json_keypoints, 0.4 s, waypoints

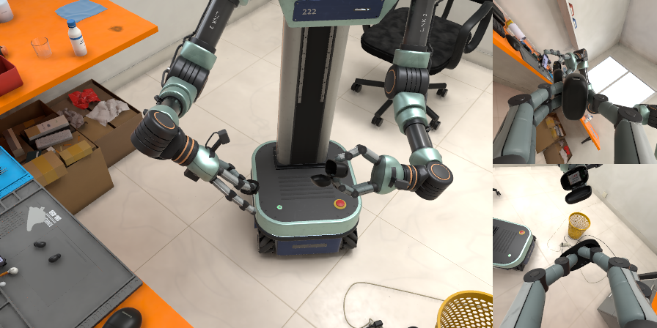R 558 -264 136, 7 75 -66, 95 16 28, 30, tips 0 -5 145, 12 12 147, -12 74 147. L 531 -54 146, 0 -97 24, -58 20 79, 29, tips 0 23 145, 12 -23 146, -12 -23 146. Camera 1180 -288 885, -68 3 -74, 5 100 -1
{"right": {"points": [550.2, -353.8, 215.2, 534.7, -267.9, 129.1, 582.3, -259.7, 143.4], "thumb": [0.0, -4.7, 144.5], "index": [11.5, 11.6, 147.1], "middle": [-11.5, 73.9, 146.7]}, "left": {"points": [531.0, 62.5, 116.5, 516.4, -49.1, 165.0, 545.1, -58.8, 126.3], "thumb": [0.0, 23.4, 145.0], "index": [11.5, -22.6, 145.8], "middle": [-11.5, -23.2, 146.0]}}

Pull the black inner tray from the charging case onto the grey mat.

{"right": {"points": [560.2, -416.8, 226.0, 560.5, -356.8, 120.6, 593.4, -347.9, 131.9], "thumb": [0.0, 6.7, 138.9], "index": [10.5, -3.2, 140.7], "middle": [-11.5, 73.6, 147.0]}, "left": {"points": [531.0, 62.4, 116.5, 520.7, -50.6, 159.0, 540.6, -57.4, 132.2], "thumb": [0.0, 0.4, 136.2], "index": [11.5, -3.6, 139.8], "middle": [-11.5, -3.2, 139.0]}}
